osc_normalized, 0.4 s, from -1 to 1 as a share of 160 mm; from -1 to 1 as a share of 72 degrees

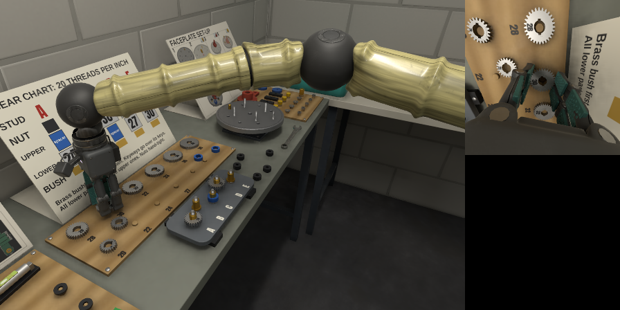R 926 126 28, -1 0 -100, 99 -17 -1, 41. Camera 356 402 509, 51 -67 -53, -79 -61 1

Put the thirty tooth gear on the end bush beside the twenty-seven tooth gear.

[-0.136, -0.197, 0.346, 0.000, 0.000, 0.000, 0.97]
